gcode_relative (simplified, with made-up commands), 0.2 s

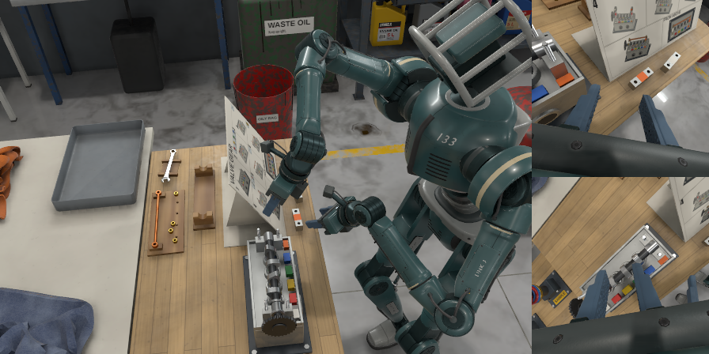R 530 -30 326, 36 -20 -91, -73 -67 -14, 30. L 381 -78 167, 32 -69 -65, -91 -42 0, 50. Base. Camera 833 805 1257, -24 -69 -68, -92 38 -5

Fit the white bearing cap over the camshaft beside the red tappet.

T1 G91 G1 X-5.8 Y-19.2 Z8.0 A-2.4 B-2.3 C7.5 S30.4
T2 G91 G1 X-7.9 Y-44.6 Z-18.6 A-0.1 B0.4 C-6.6 S50.4
